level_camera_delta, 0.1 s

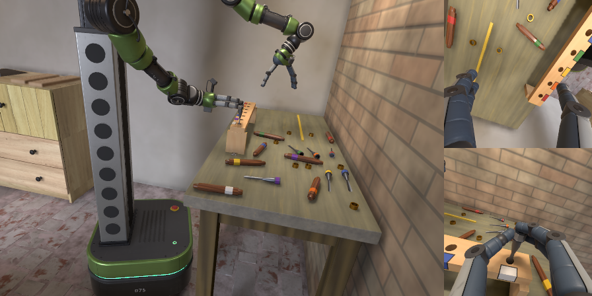R 85 243 987, 98 4 -21, -18 -38 -91, 7, tips 0 -13 145, 12 5 143, -12 16 147. L 276 192 1226, 0 100 0, -99 0 -16, 126, tips 0 75 145, 12 -74 147, -12 -74 147. Base. Camera 1181, 3 39 92, 100 -8 0

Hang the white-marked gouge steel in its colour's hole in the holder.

R500542501500500500493t500515494i500497499m500478490 L500500500500500500500
